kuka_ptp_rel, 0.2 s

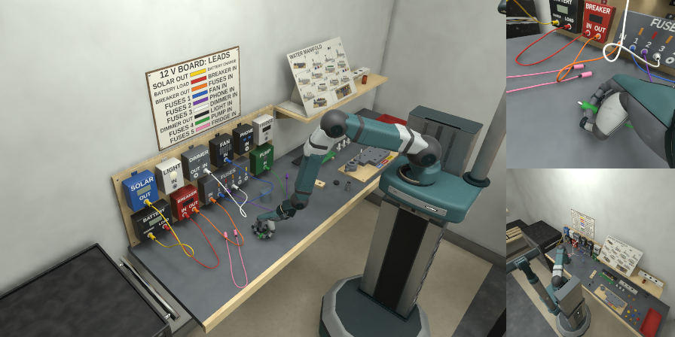R joints 49 66 104 -33 45, 460 -411 842, 48 10 -87, 11 -99 -5, 1, tips 19 35 105, 19 58 107, 7 44 64. Torso joints 777. Base. Camera 1275 307 1951, -60 -56 -57, -68 73 0

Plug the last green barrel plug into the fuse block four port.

PTP_REL {A1 0.98, A2 1.40, A3 -0.91, A4 -1.89, A5 3.97}
GRIP(0.0)
SET_middle({middle_x 0.0, middle_y 1.0, middle_z -1.5})
